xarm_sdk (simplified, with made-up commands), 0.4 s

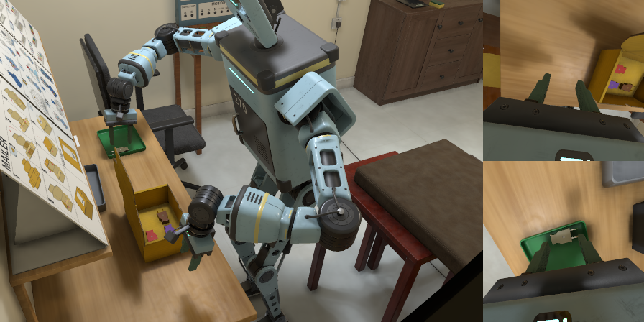R 452 -349 878, 14 14 -98, 99 -3 14, 55. L 429 345 943, 18 -14 -97, 1 -99 14, 50. Base. Camera 685 1110 1883, -37 -71 -61, -90 43 5
right.set_servo_cartesian([452.5, -349.4, 877.5, 172.2, -7.9, 89.5])
right.set_gripper_position(427)
left.set_servo_cartesian([428.7, 344.8, 943.0, 171.7, -10.3, 2.2])
left.set_gripper_position(387)
base.move(0.0, 0.0, 0.0)

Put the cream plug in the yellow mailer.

right.set_servo_cartesian([452.0, -348.2, 861.0, 172.2, -7.8, 90.0])
left.set_servo_cartesian([429.0, 345.2, 942.7, 171.7, -10.3, 2.1])
